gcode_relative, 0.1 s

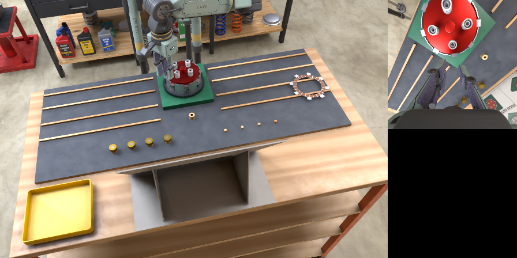R 586 -58 154, 1 0 -100, 81 59 1, 27. Base. Camera 1438 -110 926, -60 10 -79, 20 98 -3

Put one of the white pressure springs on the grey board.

G91 G1 X-15.6 Y18.0 Z1.6 A0.0 B0.2 C1.5 S26.6
